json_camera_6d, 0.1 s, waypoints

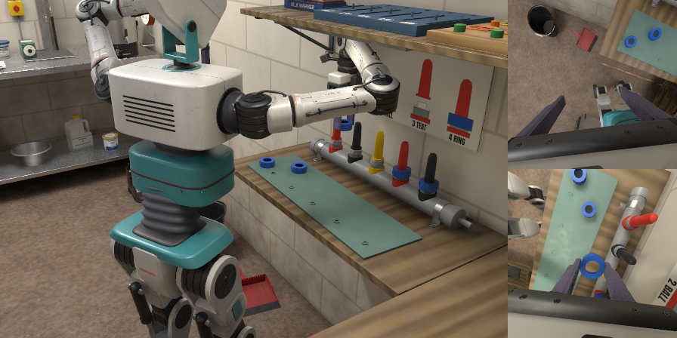R 284 -144 1510, 0 91 42, 76 -27 59, 53. L -214 -295 1589, 1 91 42, 85 21 -49, 128. Base. Camera 718, -1 -91 -42
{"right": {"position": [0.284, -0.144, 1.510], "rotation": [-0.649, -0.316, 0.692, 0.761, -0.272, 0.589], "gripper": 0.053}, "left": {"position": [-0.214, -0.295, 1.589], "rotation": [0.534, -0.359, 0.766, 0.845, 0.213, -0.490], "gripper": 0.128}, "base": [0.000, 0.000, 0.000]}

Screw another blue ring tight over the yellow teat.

{"right": {"position": [0.355, -0.141, 1.500], "rotation": [-0.810, -0.235, 0.537, 0.586, -0.343, 0.734], "gripper": 0.046}, "left": {"position": [-0.214, -0.295, 1.589], "rotation": [0.534, -0.359, 0.765, 0.845, 0.214, -0.489], "gripper": 0.128}, "base": [0.000, 0.000, 0.000]}
